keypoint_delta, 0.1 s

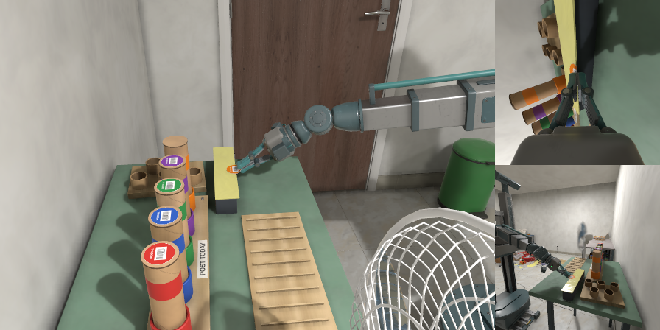R -12 540 899, -84 54 -8, 53 84 5, 0. Base. Camera 599, 0 51 86, 100 0 0

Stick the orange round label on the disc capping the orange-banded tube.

R485483499523536501522526501 B500500500
